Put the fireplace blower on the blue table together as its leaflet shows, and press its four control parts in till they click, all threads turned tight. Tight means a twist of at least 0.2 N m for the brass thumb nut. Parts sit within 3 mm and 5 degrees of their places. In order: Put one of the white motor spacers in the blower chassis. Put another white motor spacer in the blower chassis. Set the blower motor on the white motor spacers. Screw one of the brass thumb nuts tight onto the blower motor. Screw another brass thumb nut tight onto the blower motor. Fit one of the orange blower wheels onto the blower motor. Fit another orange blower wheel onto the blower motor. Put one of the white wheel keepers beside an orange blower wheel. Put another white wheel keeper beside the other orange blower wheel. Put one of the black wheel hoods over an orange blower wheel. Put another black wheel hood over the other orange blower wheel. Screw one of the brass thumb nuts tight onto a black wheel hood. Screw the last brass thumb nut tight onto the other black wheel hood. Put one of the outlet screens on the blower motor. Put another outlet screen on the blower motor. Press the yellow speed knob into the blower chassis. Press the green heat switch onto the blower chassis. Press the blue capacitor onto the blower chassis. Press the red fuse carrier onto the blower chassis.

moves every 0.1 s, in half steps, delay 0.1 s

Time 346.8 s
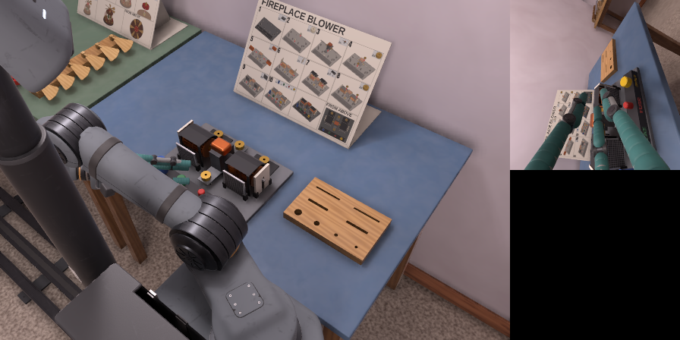C550 R449697419596524512499549413032e414641390

R491450490
R496476494
hold
R500500500
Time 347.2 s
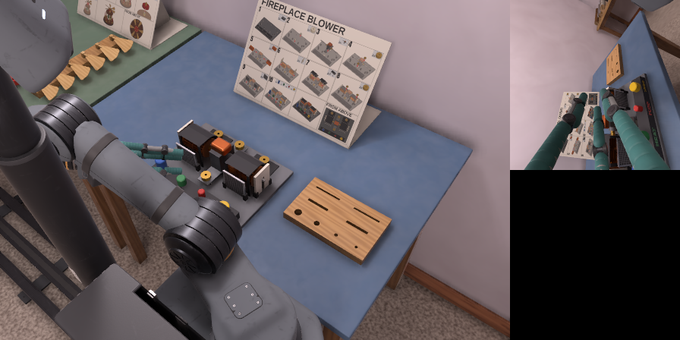C550 R447687417596524512499549413032e415632386

hold
hold
hold
hold
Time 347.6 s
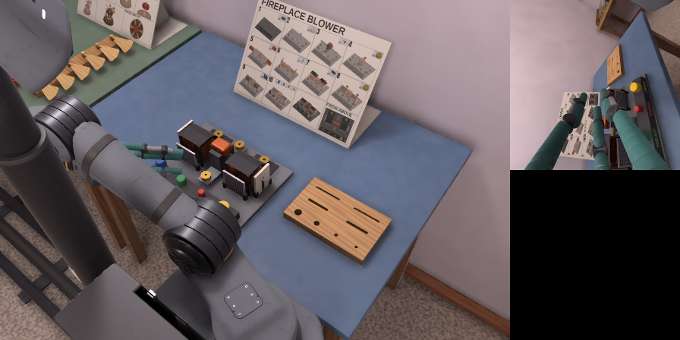C550 R447687417597523512499549413032e414633386

hold
hold
hold
hold
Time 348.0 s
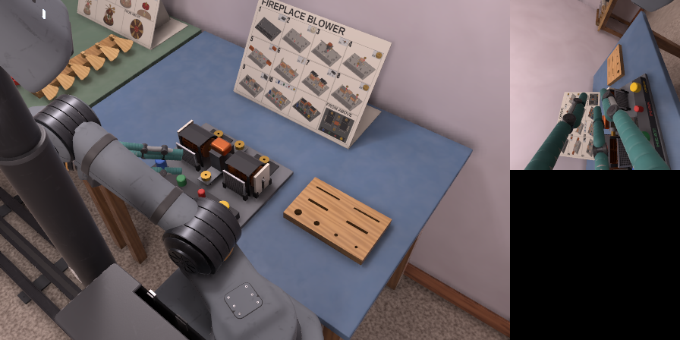C550 R447687417597523512499549413032e414633386

hold
hold
hold
hold
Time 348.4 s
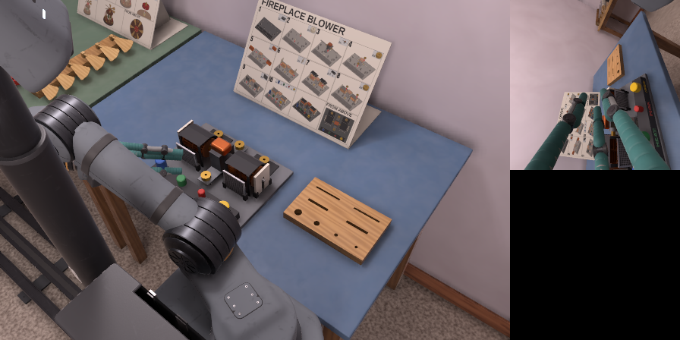C550 R447687417597523512499549413032e414633386

done
